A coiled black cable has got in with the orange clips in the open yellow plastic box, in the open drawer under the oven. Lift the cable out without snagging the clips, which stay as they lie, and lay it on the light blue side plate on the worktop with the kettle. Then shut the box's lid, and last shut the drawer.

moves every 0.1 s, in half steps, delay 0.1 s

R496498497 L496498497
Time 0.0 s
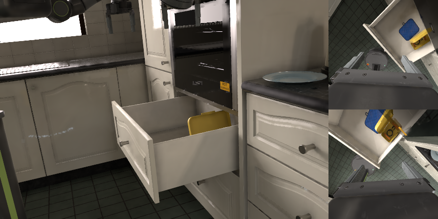C516 R518506521500600501591501459110e513479453 L453506594500600500591500459110e396477556

R496502497 L496502497
R497510499e498518505 L495510498e500506504
R497520499e499530507 L495522498e500520504
R497532499e499540507 L497534499e500530504
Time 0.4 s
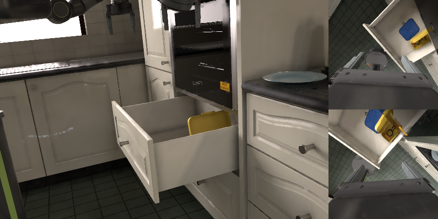C516 R518508521499600501591501459110e513482453 L453509594500600500591500459110e396480556

R497542499e498548505 L497542499e502534504
R496550497e495554503 L495550498e501540502
R496548497e495552503 L496550497e500540500
R496540497e498546505 L496542497e501536502
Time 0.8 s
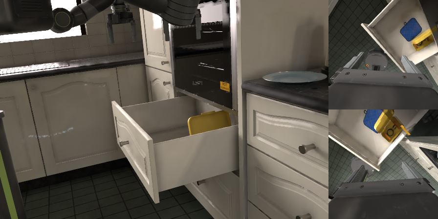C516 R518519521499600501591501459110e512492453 L453520594500600500591500459110e396490556

R496538497e498544505 L496538497e502534504
R497538499e498544505 L496538497e500534504
R497538499e498546505 L496538497e500534504
R499538498e498546505 L496538497e500534504
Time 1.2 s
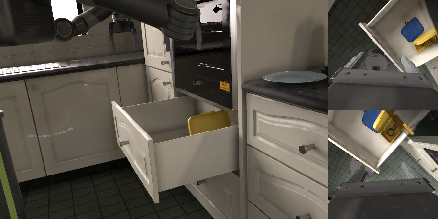C516 R518529521499600501591501459110e512502453 L453529594500600500591500459110e396499556

R499538498e498544505 L497538499e500534504
R496538497e498544505 L497538499e500534504
R496536497e498544505 L495536498e500534504
R497536499e498544505 L495538498e500534504
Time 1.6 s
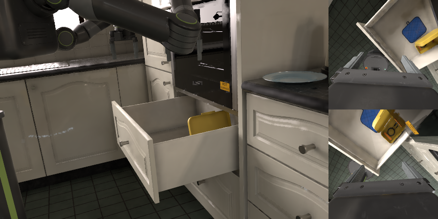C516 R518538521499600501591501459110e512511453 L453538594500600500591500459110e396508556

R497536499e498544505 L496538497e500534504
R497538499e498546505 L496540497e502534504
R497536499e498544505 L496536497e502534504
R496530497e501540506 L497530499e501532506
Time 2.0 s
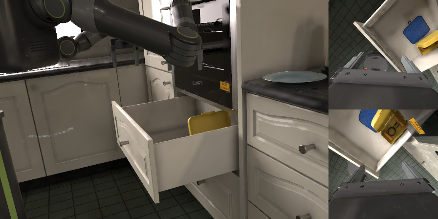C516 R518546521499600501591501459110e512520453 L453547594500600500591500459110e396517556

R496520497e503530505 L497520499e502524508
hold
L496500497
hold
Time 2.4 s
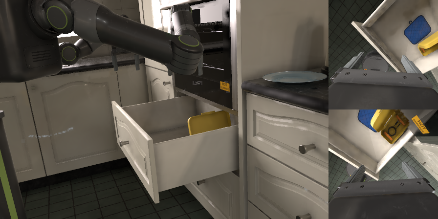C516 R518549521500600501591501459110e513523453 L453549594500600500591500459110e396521556

hold
hold
R504518503503508496497
R509538509505518493500
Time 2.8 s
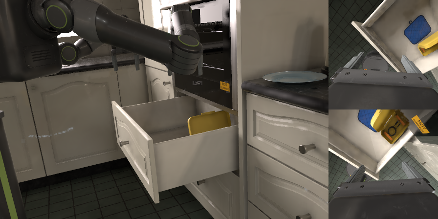C516 R518551521500600501590500457110e512524453 L453549594500600500591500459110e396521556

R514556513507526492492
R518566515509530491487
R520572516509532488500
R522572515509532488495
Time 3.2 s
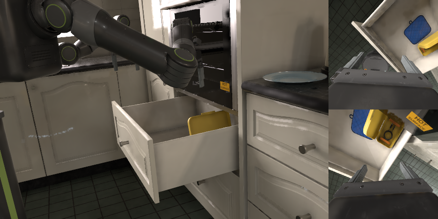C516 R523565524508599506579497438097e506535453 L453549594500600500591500459110e396521556

R523570517509534488500
R523570517509534488495
R523568517509534488500
R527568515509532488500
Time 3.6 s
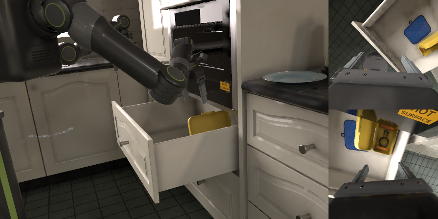C516 R528581528518598509560496420087e498546455 L453549594500600500591500459110e396521556

R533578518508526489500
R538586523507520492500
R541588525506514494500
R546588525507512496500
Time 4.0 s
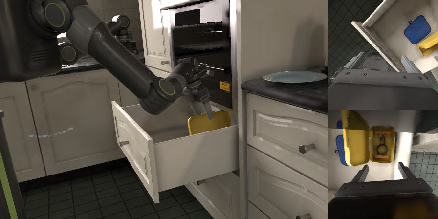C516 R535598532525596510546497411087e492552460 L453549594500600500591500459110e396521556

R548586524507512496500
R544580521504512495500
R535560517504508495500
R523538512504506498500
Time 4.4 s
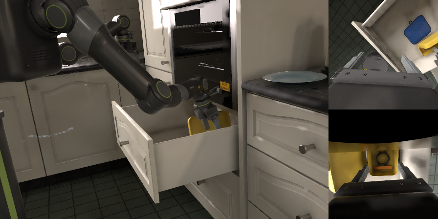C516 R546618538528595511538499407087e488555473 L453550594500600500591500459110e396521556

R513516507
hold
hold
R497496499501500497500
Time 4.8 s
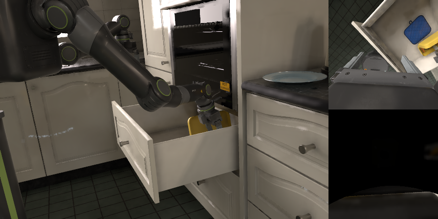C516 R548621539528595511536500407087e488554475 L453549594500600500591500459110e396521556

hold
hold
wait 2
R497496499
R497494499
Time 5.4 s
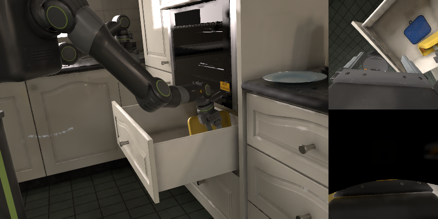C516 R548620539529595511536500407087e488554475 L453550594500600500591500459110e396521556

hold
hold
hold
R497518499
R497542499
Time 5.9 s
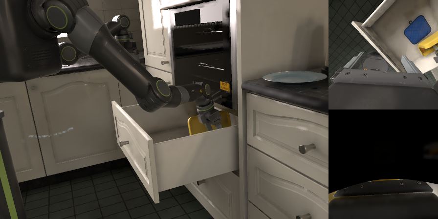C516 R548621539529595511536500407087e488555475 L453549594500600500591500459110e396521556

R498560501
R500566500
R500560500500498500500
R499546498
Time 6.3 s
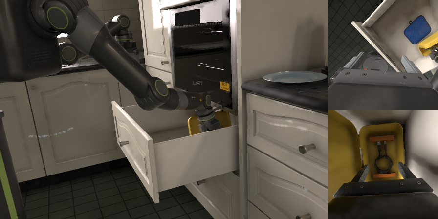C516 R548633539529595511536500407087e486555482 L453550594500600500591500459110e396521556

R497534499
R496526497
R497520499
R496518497
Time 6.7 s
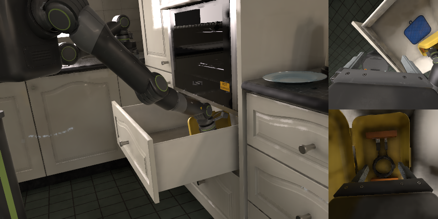C516 R549643539529595511537500407087e486551493 L453550594500600500591500459110e396521556

R494508497
hold
hold
R495494496500500500471
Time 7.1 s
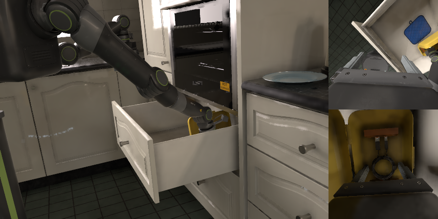C516 R549646539529595511537500407087e487549496 L453550594500600500591500459110e396521556

hold
hold
hold
hold
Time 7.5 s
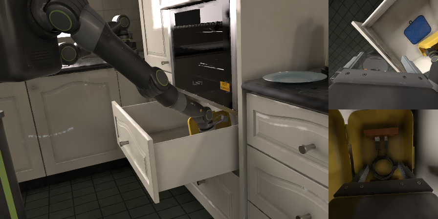C516 R549646539529595512537500407081e487549496 L453550594500600500591500459110e396521556

hold
hold
hold
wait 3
R496478497
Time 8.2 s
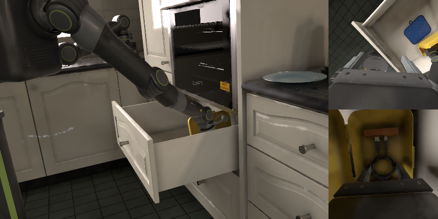C516 R549646539529595511537500407069e487549496 L453550594500600500591500459110e396521556

R497460499
R498446496
R496438497
R496426497
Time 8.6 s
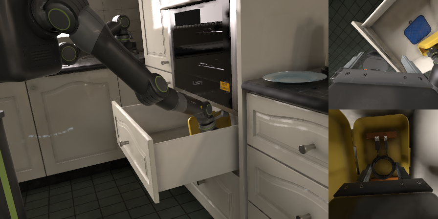C516 R549639539529595511537500407069e486553486 L453550594500600500591500459110e396521556

R496418500
R497430499
R497452499
R497474499
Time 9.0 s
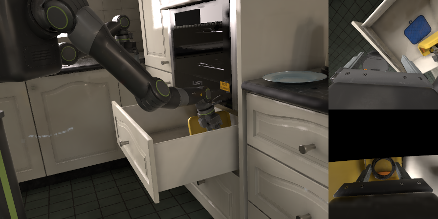C516 R548622539529595511537500407069e488554475 L453550594500600500591500459110e396521556

hold
hold
hold
R482480487501502502500
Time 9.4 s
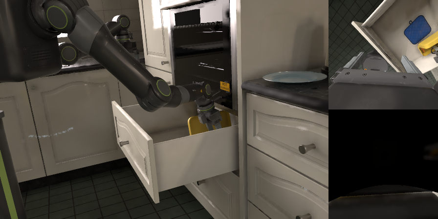C516 R548620539529595511537500407069e488554475 L453550594500600500591500459110e396521556

R464462472502506504500
R448446456502508504500
R439436447503510505500
R435430445502512508500
